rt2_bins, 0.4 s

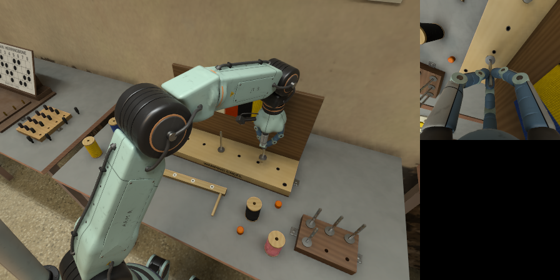R 492 -224 159, 0 0 -100, 100 -1 0, 4, tips 0 -9 146, 9 5 146, -8 5 146. Base. Camera -34 -297 753, 59 31 -75, 42 -90 -4

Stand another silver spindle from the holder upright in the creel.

0 132 138 125 130 128 128 255 128 127 128 130 129 129 127 129 130 128 128 128
